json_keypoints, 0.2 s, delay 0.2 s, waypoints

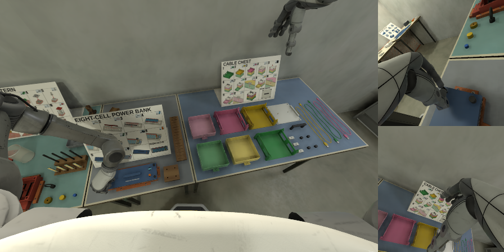R 630 -293 554, 0 0 -100, 100 0 0, 104, tips 9 -10 133, 25 112 135, 6 113 135, -11 113 131. L 278 399 45, -4 6 -100, 83 -55 -7, 0, tips 18 -40 123, 19 -61 124, 7 -48 72, -11 -45 64. Base. Camera 128 1 785, 57 1 -82, 1 -100 0
{"right": {"points": [630.5, -293.2, 674.4, 568.3, -293.1, 554.6, 692.0, -293.0, 554.3], "thumb": [8.8, -10.0, 133.1], "index": [24.9, 112.3, 134.9], "middle": [6.5, 112.7, 135.3], "ring": [-11.4, 113.1, 131.3]}, "left": {"points": [283.4, 392.1, 164.5, 286.4, 393.8, 44.2, 269.8, 404.8, 45.6], "thumb": [18.0, -40.5, 122.6], "index": [19.4, -60.6, 124.1], "middle": [6.6, -47.8, 71.8], "ring": [-10.6, -44.8, 64.0]}, "base": [0.0, 0.0, 0.000]}

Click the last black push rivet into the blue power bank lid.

{"right": {"points": [630.1, -292.8, 674.6, 568.0, -292.7, 554.7, 691.7, -292.7, 554.5], "thumb": [8.8, -9.9, 133.1], "middle": [6.5, 112.7, 135.4]}, "left": {"points": [283.1, 392.0, 159.5, 286.2, 393.7, 39.1, 269.6, 404.7, 40.5], "thumb": [19.0, -49.0, 119.6], "index": [20.3, -53.1, 121.1], "middle": [6.6, -47.9, 71.8]}, "base": [-0.2, 0.6, 0.000]}
